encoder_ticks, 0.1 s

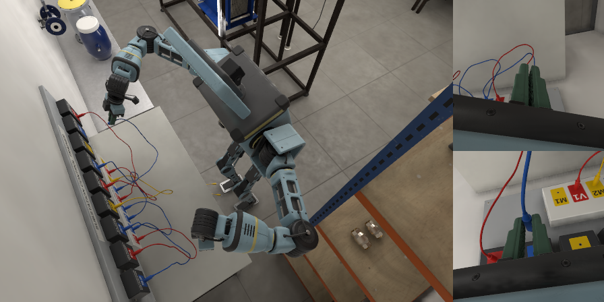R joints 130 60 -99 112 79 -75 53, 546 -303 1098, 49 2 -87, -2 100 1, 12. L joints 128 70 -83 109 103 -106 16, 427 381 1140, 6 -3 -100, 42 91 0, 3. Torso joints 454. Base. Camera 452 580 2128, -24 -41 -88, -86 51 -1
3532,2732,922,3318,2952,1193,2646,12,3500,2847,1107,3286,3215,840,2234,3,454,0,0,2048

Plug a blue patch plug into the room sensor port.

3522,2676,904,3208,2954,1227,2603,0,3501,2848,1108,3286,3216,840,2234,7,454,0,0,2048
